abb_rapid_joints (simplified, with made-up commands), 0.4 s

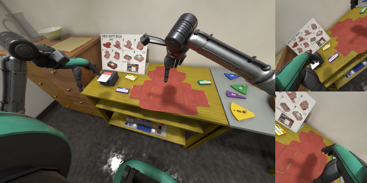R joints 89 13 -69 95 43 -98 69, 559 56 943, -1 0 -100, 100 0 -1, 96, tips 15 -12 123, 21 106 124, 4 106 125, -13 107 122, -28 104 102. L joints 1 49 45 139 64 -103 15, 381 382 954, -1 -1 -100, -100 0 1, 96, tips 15 12 123, 21 -106 124, 4 -106 125, -13 -107 122, -28 -104 102. Torso joints 180. Base. Camera 173 38 1221, 60 30 -74, 37 -93 -8
T_ROB_R: MoveAbsJ [89.5,13.2,-68.7,94.7,42.5,-97.8,68.6], v10, fine, tool0;
T_ROB_R: g_MoveTo 96.0;
T_ROB_R: Set_thumb [14.9,-12.0,123.1];
T_ROB_R: Set_index [21.1,105.6,124.2];
T_ROB_R: Set_middle [3.9,106.3,125.3];
T_ROB_R: Set_ring [-12.6,106.7,121.6];
T_ROB_R: Set_little [-28.2,104.3,102.2];
T_ROB_L: MoveAbsJ [1.2,48.5,44.8,139.0,64.5,-103.0,15.5], v10, fine, tool0;
T_ROB_L: g_MoveTo 96.0;
T_ROB_L: Set_thumb [15.0,12.0,123.1];
T_ROB_L: Set_index [21.1,-105.7,124.2];
T_ROB_L: Set_middle [4.0,-106.2,125.3];
T_ROB_L: Set_ring [-12.6,-106.9,121.5];
T_ROB_L: Set_little [-28.2,-104.4,102.2];
Set_torso [179.7];
Set_base [0.0,0.0,0.0];

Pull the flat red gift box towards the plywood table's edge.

T_ROB_R: MoveAbsJ [89.6,12.2,-69.1,93.2,42.3,-97.5,68.4], v100, fine, tool0;
T_ROB_L: MoveAbsJ [0.9,48.3,44.6,138.0,64.2,-102.4,14.6], v200, fine, tool0;
Set_base [-22.3,-44.9,5.1];
